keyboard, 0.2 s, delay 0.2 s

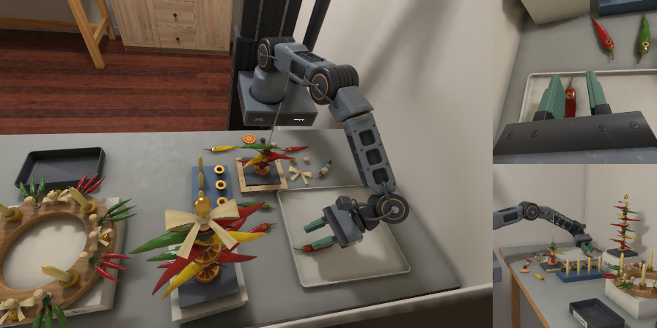R 238 535 201, -83 51 -24, -27 1 96, 32. Base. Camera 1392, 10 78 61, 99 -13 0

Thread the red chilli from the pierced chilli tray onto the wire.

-
